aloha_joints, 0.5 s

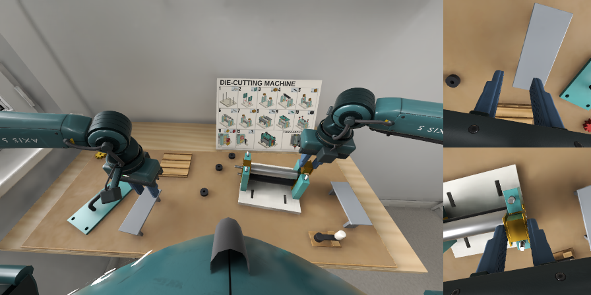R joints 99 59 -103 118 -98 79 -111, 431 -242 163, 16 -2 -99, -14 -99 -1, 26. L joints 105 57 -115 132 -93 76 63, 337 212 140, 1 1 -100, 17 99 1, 34. Torso joints 460. Base. Camera 111 3 540, 71 2 -71, 3 -100 0
[1.840, 1.002, -2.015, 2.296, -1.622, 1.320, 1.103, 0.31, 1.719, 1.026, -1.803, 2.065, -1.703, 1.373, -1.945, 0.24, 0.460, 0.000, 0.000, 0.000]

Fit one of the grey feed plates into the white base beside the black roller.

[1.798, 1.142, -2.073, 2.339, -1.727, 1.303, 1.030, 0.31, 1.720, 1.024, -1.803, 2.065, -1.704, 1.374, -1.941, 0.00, 0.460, 0.000, 0.000, 0.000]
